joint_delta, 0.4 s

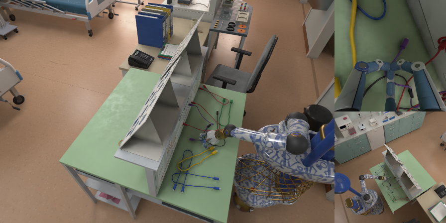R joints 100 -62 110 118 91 29 28, 554 169 21, 55 -10 -83, 27 -92 29, 0, tips 0 -7 135, 5 3 134, -6 5 136. Torso joints 468. Base. Camera 532 962 1185, 21 -62 -75, -95 -32 0

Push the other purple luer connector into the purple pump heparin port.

R493498511516529490478503t500493497i506503497m495502496 B500500500
